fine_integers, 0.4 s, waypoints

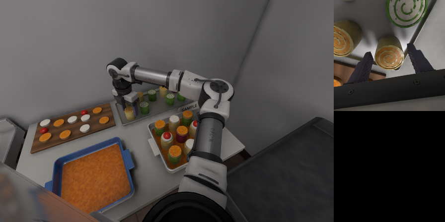R 605 373 46, 0 0 -100, -15 -99 0, 66. Base. Head 22 45. Camera 245 30 508, 66 26 -71, 37 -93 0
60536,37282,4650,31304,-2300,-42,6615,0,0,0,3840,7860

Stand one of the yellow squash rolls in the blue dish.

60528,37283,4465,31304,-2297,-50,5933,-10,-2,0,3834,7856
